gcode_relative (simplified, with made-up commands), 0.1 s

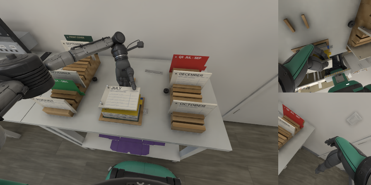R 404 -404 258, 1 1 -100, 100 0 1, 96, tips 15 -12 123, 21 106 124, 4 106 125, -13 107 122, -28 104 102. L 429 80 97, -89 -45 -2, 0 -5 100, 2, tips 15 -38 124, 24 -54 125, 6 -56 125, -10 -43 56, -22 -42 51. Base. Head 8 45. Camera 143 11 464, 59 10 -80, 14 -99 -2

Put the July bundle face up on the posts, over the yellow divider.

T2 G91 G1 X0.6 Y0.1 Z0.2 A-2.0 B0.1 C0.0 S0.0
